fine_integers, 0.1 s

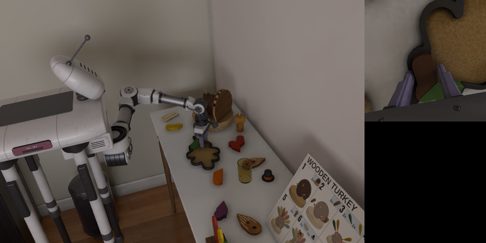R 682 191 28, 0 1 -100, -60 -80 -1, 42. Base. Camera 324 -1350 1144, 14 84 -52, 96 -24 -12
68217,19141,2796,-29708,9979,25,4186,0,0,0

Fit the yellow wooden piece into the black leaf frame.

68218,19138,3296,-29689,9972,40,4886,-3,-1,0
